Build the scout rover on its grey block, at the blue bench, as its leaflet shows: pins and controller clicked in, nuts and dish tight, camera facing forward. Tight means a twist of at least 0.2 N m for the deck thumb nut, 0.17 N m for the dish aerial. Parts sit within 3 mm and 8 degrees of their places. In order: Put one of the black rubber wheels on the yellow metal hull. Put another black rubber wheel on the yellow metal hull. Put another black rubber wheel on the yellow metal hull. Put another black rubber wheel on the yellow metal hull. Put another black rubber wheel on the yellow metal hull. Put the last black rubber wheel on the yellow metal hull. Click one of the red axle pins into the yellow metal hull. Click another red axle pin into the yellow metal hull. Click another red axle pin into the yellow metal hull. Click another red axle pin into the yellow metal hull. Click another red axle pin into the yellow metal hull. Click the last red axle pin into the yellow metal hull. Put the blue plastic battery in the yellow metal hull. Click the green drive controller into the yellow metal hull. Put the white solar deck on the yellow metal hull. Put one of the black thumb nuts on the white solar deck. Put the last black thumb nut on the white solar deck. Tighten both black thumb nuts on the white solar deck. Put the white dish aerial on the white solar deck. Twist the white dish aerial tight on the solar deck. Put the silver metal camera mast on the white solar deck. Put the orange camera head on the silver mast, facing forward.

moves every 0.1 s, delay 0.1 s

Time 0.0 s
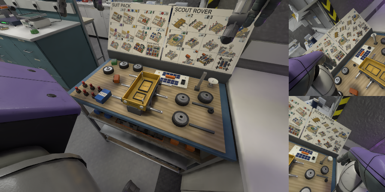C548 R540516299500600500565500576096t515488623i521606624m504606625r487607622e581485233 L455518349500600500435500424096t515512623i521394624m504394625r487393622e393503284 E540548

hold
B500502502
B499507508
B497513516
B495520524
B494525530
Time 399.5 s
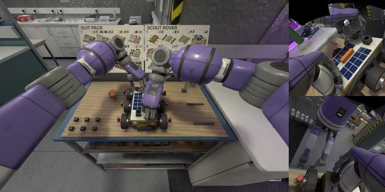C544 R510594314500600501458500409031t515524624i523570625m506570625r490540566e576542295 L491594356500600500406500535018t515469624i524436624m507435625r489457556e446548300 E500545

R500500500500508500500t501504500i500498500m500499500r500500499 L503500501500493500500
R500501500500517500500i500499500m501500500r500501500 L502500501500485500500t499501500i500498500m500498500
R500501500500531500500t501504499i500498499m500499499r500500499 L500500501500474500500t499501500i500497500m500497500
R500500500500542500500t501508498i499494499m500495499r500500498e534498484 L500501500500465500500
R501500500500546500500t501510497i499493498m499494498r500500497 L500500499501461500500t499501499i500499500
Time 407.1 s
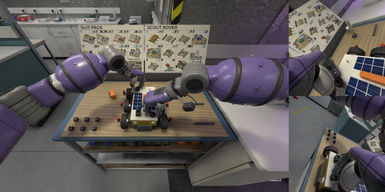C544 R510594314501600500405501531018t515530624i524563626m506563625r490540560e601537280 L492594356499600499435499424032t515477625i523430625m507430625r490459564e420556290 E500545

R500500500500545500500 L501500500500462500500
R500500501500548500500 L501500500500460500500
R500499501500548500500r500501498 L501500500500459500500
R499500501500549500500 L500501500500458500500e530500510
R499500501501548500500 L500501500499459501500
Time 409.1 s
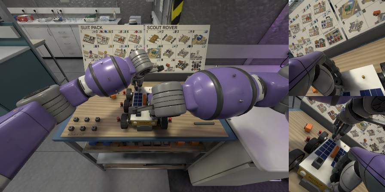C544 R510594314501600499488501599023t514526625i524565626m506564625r490543555e586541290 L492594356500600500527500404021t516472624i524438626m506435625r490459566e436559295 E500545

R501500499500446500500r500497506 L499500500499546499500t500486497i499505498m500507498r500500497
R501500500499449501500t501499499m500503500r500498508e524487481 L499500501500543499500e473494491
R500500501499453501500 L498500501500539499500r500500497
R500500501500456501500t500501500r500500504 L498500501500537499500t499487496r500500497
R500500501500458501500r500500503 L499500502500536499500t498487496
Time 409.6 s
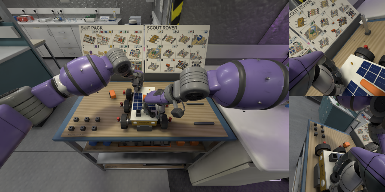C544 R510595314502600500418501558031t515523624i524570626m506569625r490540563e601535280 L492595356499600499458499409018t517470625i523439625m506437625r490459562e421557291 E500545

R500499501499460501500 L499500502500535499500r500500497
R499499501499456501500e487522510 L499500502500538499500
R499501501499451500500 L499500502500542500500
R500501500499447500500 L499500503500545500500r500499498
R500500501500445500500 L499500503500546499500
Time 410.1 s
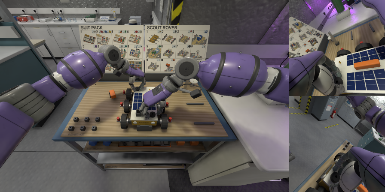C544 R510594314501600500404501472032t515523624i524570626m506570625r490540566e596541284 L492594355499600499407499464018t518470624i523439625m506437625r490459558e423555292 E500545

R500501501500448500500 L500500503500544499500
R500500501500453500500e460499520 L500500503500541500500t496487496r500499499
R500500500500461499500 L501500502500534500500
R500500501500478499500 L501500501500519500500
R500501501500492499500
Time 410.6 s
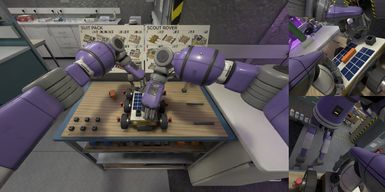C544 R510594314499600500456500410032t515523624i524570626m506570625r490540566e577543295 L492595356500600499406500533017t518470624i524438625m506437625r490458556e444549299 E500545

L502500502501501500500t495488497r500499499
hold
L502500502500500500500
hold
hold
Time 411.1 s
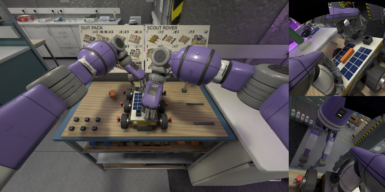C544 R510594314500600500458500409032t515523624i524570626m506570625r490540566e575543295 L492595356500600499406500535018t518470625i524438625m506437625r490457555e447547300 E500545

L500500501
hold
L501501501
hold
Rt500503500i500495499m500498500 Lt496491497i499504499m500505498
Rt500509500i500493499m500492500 L502500502t499497499i500501499m500502499
